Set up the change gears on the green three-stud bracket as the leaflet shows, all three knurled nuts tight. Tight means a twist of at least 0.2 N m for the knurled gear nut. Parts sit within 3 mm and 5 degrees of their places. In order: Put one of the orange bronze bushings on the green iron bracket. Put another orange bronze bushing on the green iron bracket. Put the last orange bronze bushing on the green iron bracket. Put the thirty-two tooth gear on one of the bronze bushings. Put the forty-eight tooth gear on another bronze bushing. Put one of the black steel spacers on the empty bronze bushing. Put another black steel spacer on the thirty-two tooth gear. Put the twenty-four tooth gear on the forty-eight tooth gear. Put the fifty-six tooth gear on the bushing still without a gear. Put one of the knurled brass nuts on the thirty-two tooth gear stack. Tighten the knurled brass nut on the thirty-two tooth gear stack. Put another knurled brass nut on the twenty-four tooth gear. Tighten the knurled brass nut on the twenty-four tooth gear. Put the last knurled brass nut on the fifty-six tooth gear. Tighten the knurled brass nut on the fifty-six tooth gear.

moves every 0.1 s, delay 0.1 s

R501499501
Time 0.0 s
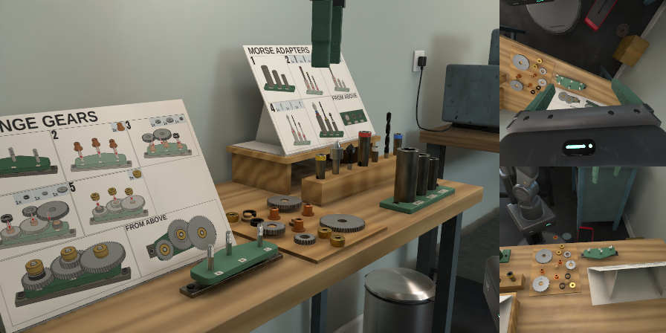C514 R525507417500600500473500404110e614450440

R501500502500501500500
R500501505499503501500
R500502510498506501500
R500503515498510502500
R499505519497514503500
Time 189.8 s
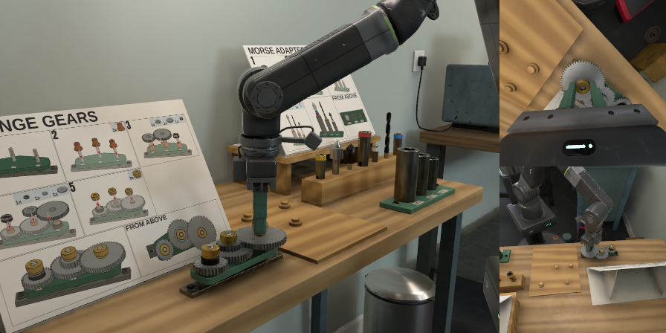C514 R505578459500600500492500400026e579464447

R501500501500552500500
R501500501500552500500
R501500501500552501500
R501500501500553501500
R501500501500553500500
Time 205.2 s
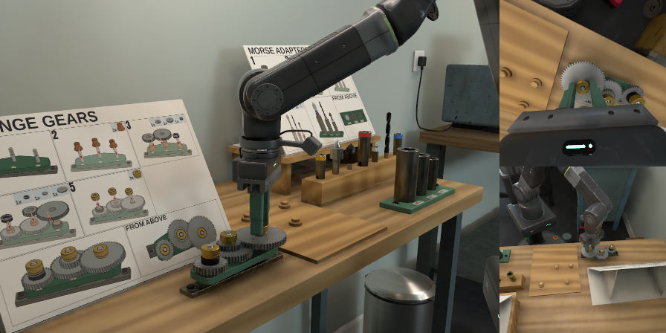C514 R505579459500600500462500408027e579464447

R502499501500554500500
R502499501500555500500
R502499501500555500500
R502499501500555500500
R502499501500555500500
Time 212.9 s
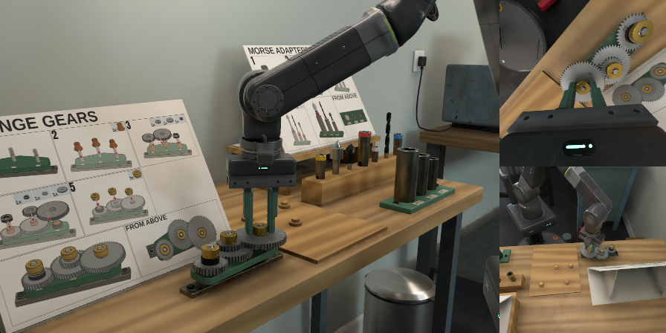C514 R505579459500600500400500496027e578464447

R501499501500555500500
R501499501500554500500
R501499501500554500500
R501499501500551500510
R501499501500531500506
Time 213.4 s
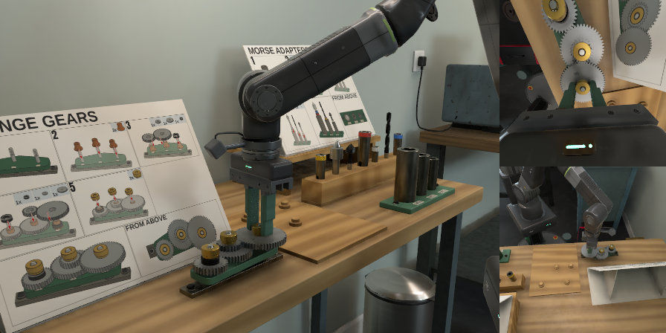C514 R505579459500600500447500584027e578464447

R501499501500510500500
hold
hold
hold
hold
hold
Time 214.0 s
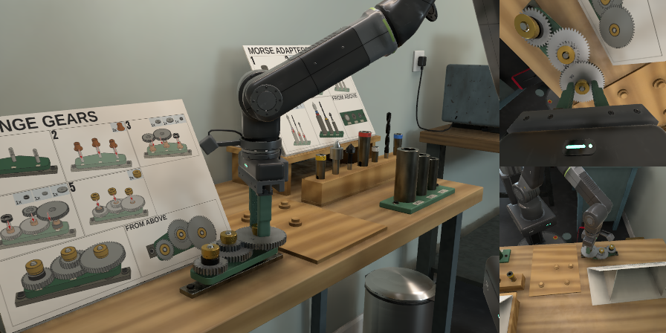C514 R505579460500600500472500596033e578464447

R501499500500477501500
R501499500500454501500
R502499500500447500500
R502500500500446500500
R501500500500446500500
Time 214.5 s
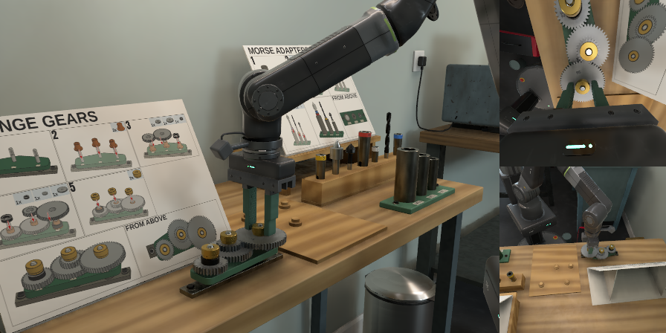C514 R505579460500600500419500559033e578464447

R501499500500446500500
R501499500500445500500
R501499501500445500500
R501499501500446500500
R501500500500446500500
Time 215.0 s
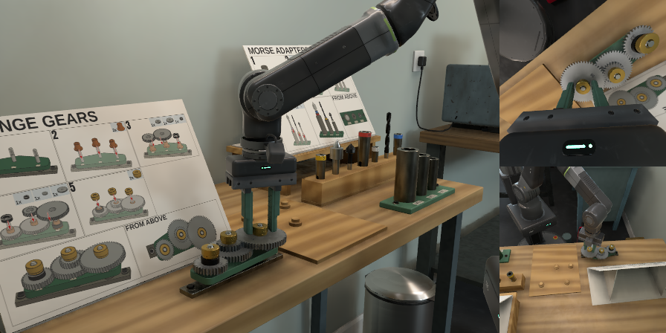C514 R505579460500600500408500460033e578464448

R501500500500446500500
R501499500501446500500
R501499500500446500500
R501499500500446500500
R500499501500446500500
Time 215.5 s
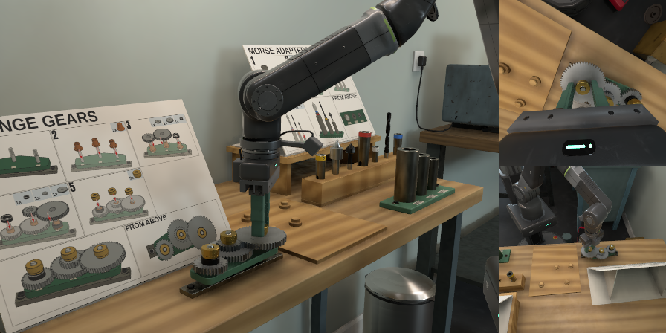C514 R505579459500600500488500401033e578464447

R501499500500445500500
R501500500500445501500
R501499500500446501500
R501499500500446500500
R501499500500446500500
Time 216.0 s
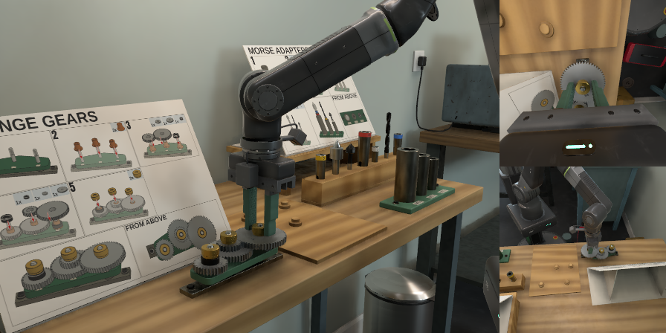C514 R505579459500600500580500440033e578464448

R501500501500446500500
R501499501501446500500
R501499500501446501500
R501499500500446501500
R501499500500446500500
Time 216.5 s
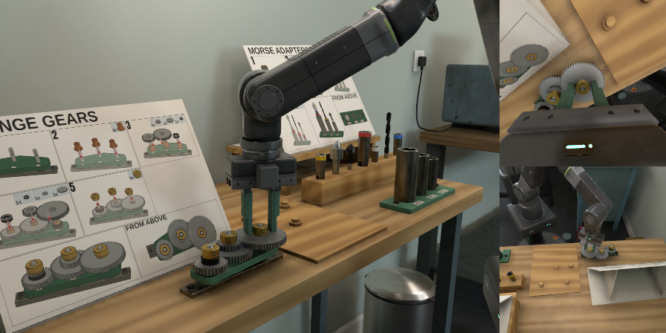C514 R505579459499600500592500538033e578464447

R501500500500445500500
R501500500500445500500
R501499501500450500500
R501499500500469500500
R501499500
